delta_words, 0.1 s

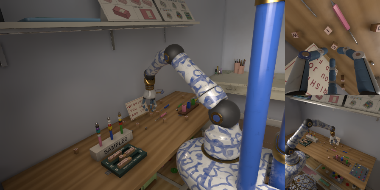R 11 482 1116, -6 99 9, -30 7 -95, 31, tips 0 -23 146, 20 11 147, -20 11 147. Base. Camera 546, -3 32 95, 100 9 0

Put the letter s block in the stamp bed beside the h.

R right 5 down 14 away 2 cw 1 close 1t500500500i500500500m500500500 B500500500
